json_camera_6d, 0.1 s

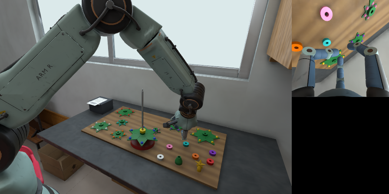R 167 151 709, 6 62 78, 13 -78 61, 30, tips 0 -12 132, 25 14 146, -24 14 147. Base. Camera 482, 0 -93 -36
{"arm": {"position": [0.167, 0.151, 0.709], "rotation": [-0.990, -0.066, 0.123, 0.128, -0.782, 0.610], "gripper": 0.030, "thumb": [0.000, -0.012, 0.132], "index": [0.025, 0.014, 0.146], "middle": [-0.024, 0.014, 0.147]}, "base": [0.000, 0.000, 0.000]}

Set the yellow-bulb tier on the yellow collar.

{"arm": {"position": [0.219, 0.152, 0.729], "rotation": [-0.983, -0.071, 0.167, 0.159, -0.784, 0.601], "gripper": 0.029, "thumb": [0.000, -0.012, 0.132], "index": [0.025, 0.014, 0.146], "middle": [-0.025, 0.014, 0.147]}, "base": [0.000, 0.000, 0.000]}
